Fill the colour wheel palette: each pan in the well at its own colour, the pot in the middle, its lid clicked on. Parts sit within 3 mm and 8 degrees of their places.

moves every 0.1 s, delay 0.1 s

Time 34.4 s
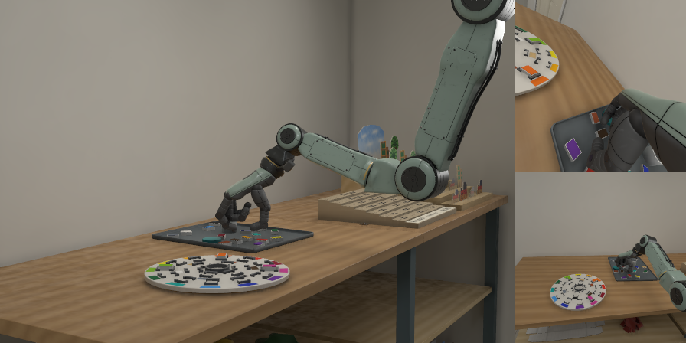C506 R494584710499600500400499503017t522531629i523581631m508552589r487548580e593545665

R524503546
R524503546
R523503545
R521504541
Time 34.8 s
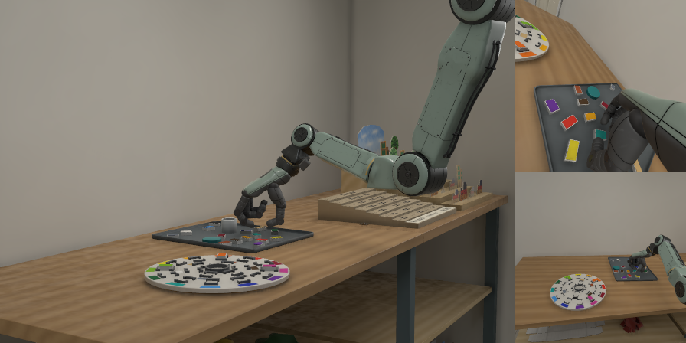C506 R504585728500600500400500503017t522531629i523581631m508552589r487548580e594544672

R517504535
R513503526
R509503518
R506503511
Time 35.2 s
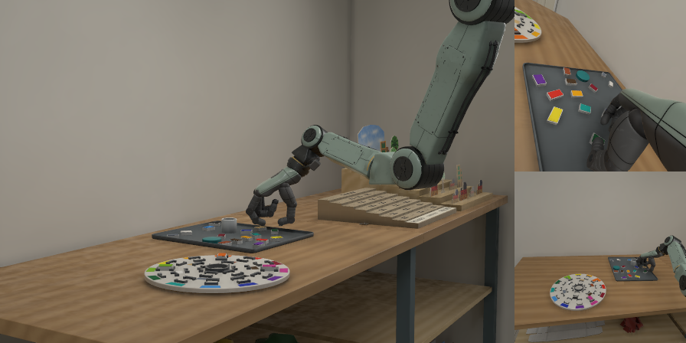C506 R511587742500600499400500503017t522531629i523581631m508552589r487548580e594541679

hold
hold
hold
hold
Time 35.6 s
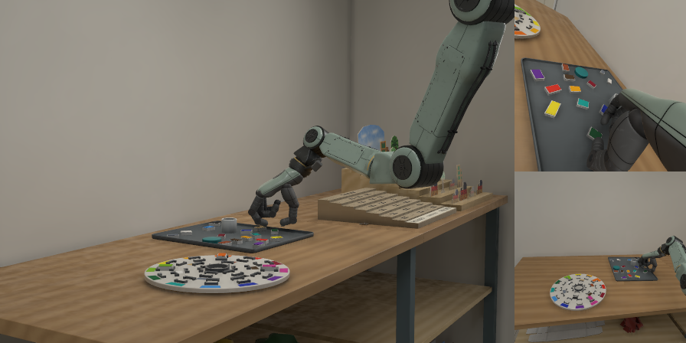C506 R512587744500600500400500503017t522531629i523581631m508552589r487548580e594541681

R500502500t500502500i500498500
R500505500t500505500i501495500
R500506501
R500505501
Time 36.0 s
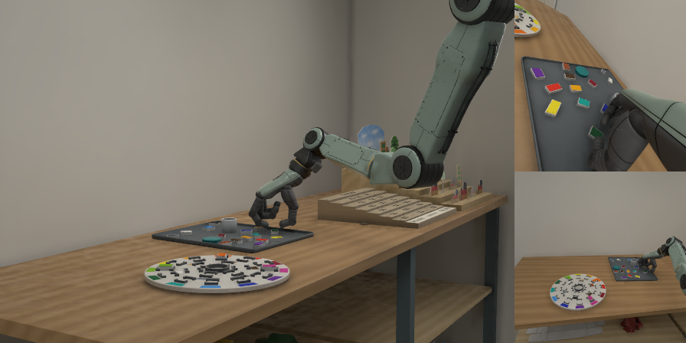C506 R511589744500600500400500503011t522535629i524577631m508552589r487548580e594541681

R500506500t500498500
R500508499t500500499i500497499m500500499r500500499
R500506500t500498500i500499500m500500501r500501500
R500504500t500502500r500501500
